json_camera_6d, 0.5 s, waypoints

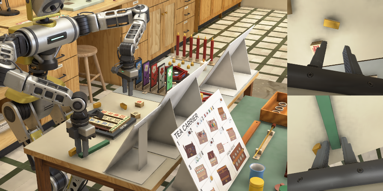R -231 213 1651, 0 91 41, 75 26 -60, 26. L -74 -18 2049, 0 91 40, -60 -32 73, 35. Base. Camera 879, 0 -92 -40
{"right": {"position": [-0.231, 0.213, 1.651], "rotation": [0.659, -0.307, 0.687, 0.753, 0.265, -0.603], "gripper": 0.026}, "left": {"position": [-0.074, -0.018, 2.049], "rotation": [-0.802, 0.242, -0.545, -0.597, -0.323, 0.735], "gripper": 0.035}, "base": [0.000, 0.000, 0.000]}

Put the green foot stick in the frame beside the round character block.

{"right": {"position": [-0.232, 0.194, 1.645], "rotation": [0.655, -0.309, 0.690, 0.756, 0.263, -0.600], "gripper": 0.011}, "left": {"position": [-0.074, -0.018, 2.049], "rotation": [-0.802, 0.242, -0.545, -0.597, -0.323, 0.735], "gripper": 0.035}, "base": [0.000, 0.000, 0.000]}
